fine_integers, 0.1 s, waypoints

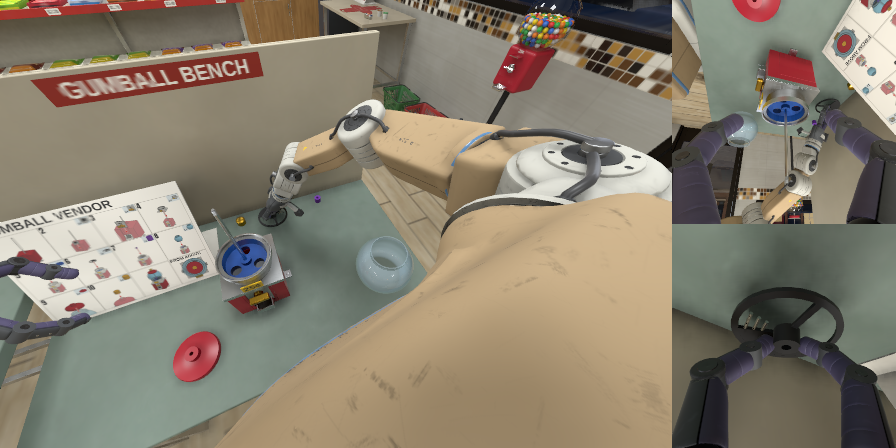R 590 -249 55, 47 12 -87, -25 97 0, 20, tips 0 -16 146, 0 20 146. L 429 149 334, -2 -50 -87, 100 -3 -1, 76, tips 0 47 146, 0 -46 147. Base. Head -44 53. Camera 72 -52 666, 43 -42 -80, -70 -71 0
59045,-24927,5497,-3285,26128,854,1971,0,-1629,14603,0,2002,14637,42928,14948,33432,19606,19036,-5360,7577,0,4667,14606,0,-4570,14661,0,0,0,-7760,9263

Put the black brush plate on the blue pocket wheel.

58934,-24916,7913,-3191,26226,728,408,0,-944,14387,0,998,14334,42937,14979,33421,19621,19013,-5387,7588,0,4687,14606,0,-4601,14662,-13,-25,0,-7654,9263
